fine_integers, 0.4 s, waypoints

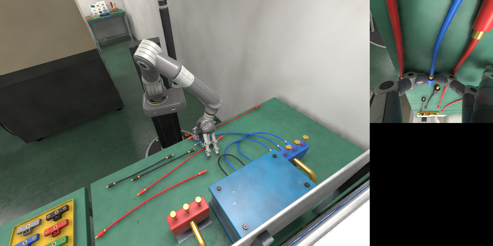R 413 210 6, 22 -39 -90, 91 41 4, 12, tips 0 -19 157, 30 125 156, 0 16 159, -30 119 162. Base. Camera 1047 119 811, -72 3 -70, 16 98 -12
41309,21034,615,14927,22712,-2964,1159,0,-1920,15727,3034,12519,15636,0,1569,15906,-3034,11869,16177,0,0,0

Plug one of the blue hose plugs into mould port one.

42021,21653,3612,14232,23148,-3344,0,0,-1665,15670,3034,12007,16049,0,1166,15753,-3034,11766,16255,-6,0,1
